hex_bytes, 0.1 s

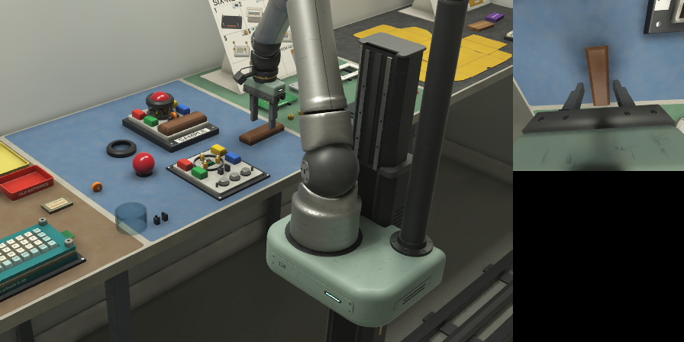R 43 835 1715, 0 100 0, -72 0 69, 55. Base. Camera 883, 2 50 87, 100 -3 0

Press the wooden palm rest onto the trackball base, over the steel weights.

7F580684D800800800803800800800
